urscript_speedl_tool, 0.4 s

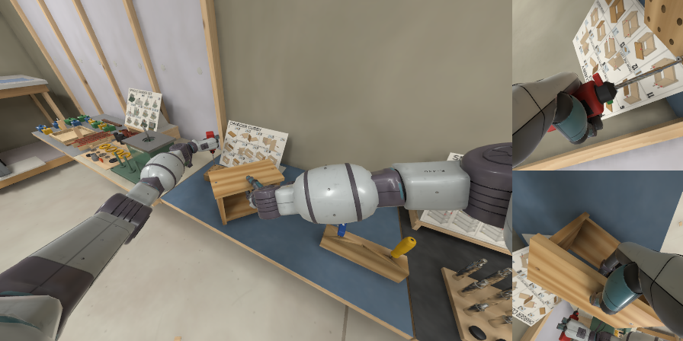R -29 481 554, -40 -1 92, 1 100 2, 11, tips 22 40 153, 31 72 154, 6 72 154. L -256 471 963, 7 6 100, -99 14 6, 0, tips 13 -56 140, 27 -38 131, 8 -43 97. Base. Head 18 37. Camera 1448, 0 60 80, 100 0 0

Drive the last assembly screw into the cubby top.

speedl(in_tool([0.000, 0.000, 0.000, 0.00, 0.00, 0.00]), a=5) # right
rq_move(255) # right
set_thumb([0.003, 0.000, 0.000]) # right
set_index([0.000, 0.000, 0.000]) # right
set_middle([0.000, 0.003, 0.000]) # right
speedl(in_tool([-0.015, -0.004, -0.003, 0.00, 0.00, 0.00]), a=5) # left
rq_move(255) # left
set_thumb([0.000, 0.000, 0.000]) # left
set_index([0.000, 0.000, 0.000]) # left
set_middle([0.000, 0.000, 0.000]) # left
set_base([0.000, 0.000, 0.000])
set_head([0.00, 0.00])
